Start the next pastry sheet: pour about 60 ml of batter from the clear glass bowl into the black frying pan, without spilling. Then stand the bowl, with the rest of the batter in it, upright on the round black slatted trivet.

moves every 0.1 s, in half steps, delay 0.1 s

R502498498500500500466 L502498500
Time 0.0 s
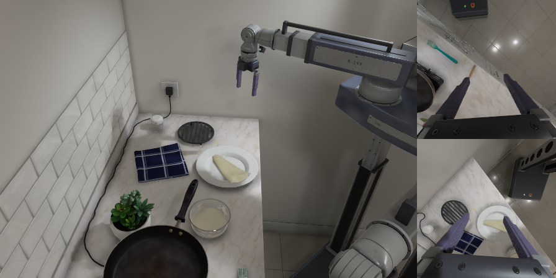C537 R541687573500600500564500423080e562624560 L557687325500600500564500423080e577624341

R496498492
R487498481498504502500
R474498460496508504500 L500498498
R462498438494510506500
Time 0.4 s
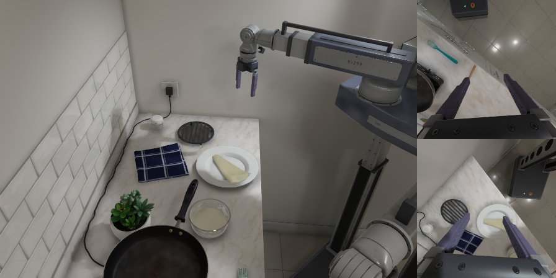C537 R539687571499600499563500422073e562624559 L557687325500600500564500423080e577624341

R451496419494514508500
R443496407492516508500
R444496401490516507500
R444494401489516509500
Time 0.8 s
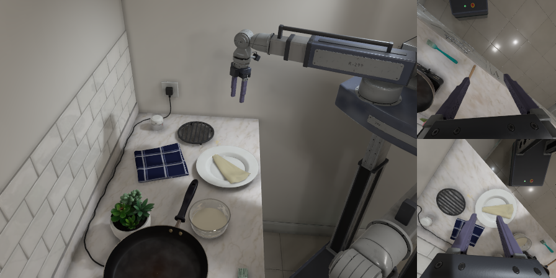C537 R529687554495600494555498416046e556624549 L557687325500600500564500423080e577624341

R448494399489518509500
R450494397489518509500
R452492397489516509500
R456492397489516509500
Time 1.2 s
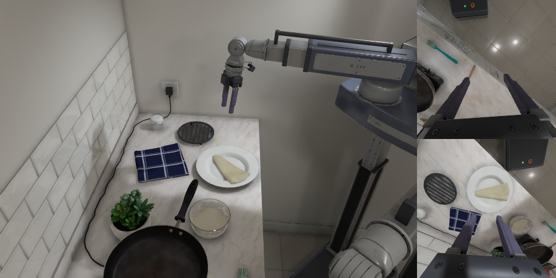C537 R517686531487598488543495410046e550624533 L557687325500600500564500423080e577624341

R458492397490516507500
R462492398490516507500
R464490398489516509500
R468490398489518509500
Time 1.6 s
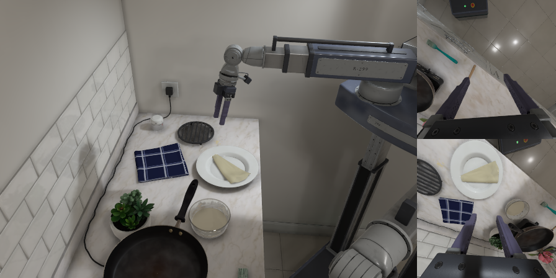C537 R510685513481597484534492406046e547624522 L557687325500600500564500423080e577624341

R470488396489518509500
R474488398489518509500
R478488401489516509500
R480488401489516509500
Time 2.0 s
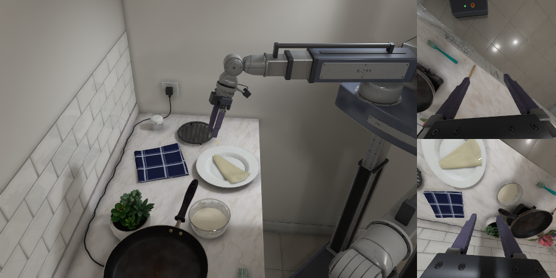C537 R504683492473594481523487404046e546624507 L557687324500600500564500423080e577624341

R484488405490516507500
R489488415490514507500
R492490433492510506500
R495492452494508506500
